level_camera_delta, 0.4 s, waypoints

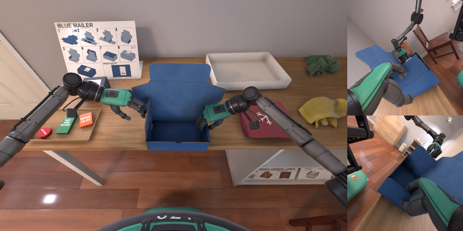R 135 538 350, -17 99 2, -98 -16 -6, 4, tips 16 39 123, 22 58 123, 6 58 122, -11 45 57, -22 42 51. L -147 454 355, 37 93 1, -93 37 0, 52, tips 15 -14 124, 24 -80 125, 6 -80 125, -10 -40 66, -21 -39 59. Base. Head 0 49. Camera 586, 0 79 62, 100 0 0

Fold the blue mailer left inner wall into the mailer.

R498518496495500500496t503529486i499493497m500495497r500499500l500500500 L535514502499500501501t500500500i500500500m500499500r500500500l501500500 B500500500 E500499
